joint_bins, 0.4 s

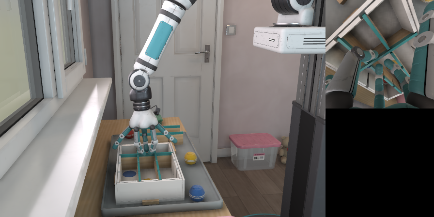R joints -17 73 78 9 32 -89, 593 181 822, -9 6 -99, -13 99 7, 20, tips 0 -19 146, 108 -35 134, 11 14 147, -12 14 146, -112 -37 129. Torso joints 877. Base. Camera 512 1178 1256, 2 -96 -27, -100 -2 -1

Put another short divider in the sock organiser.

145 102 163 124 117 114 52 128 128 128 128 128 128 129 129 128 128 129 128 127 128 128 128 128 128 128
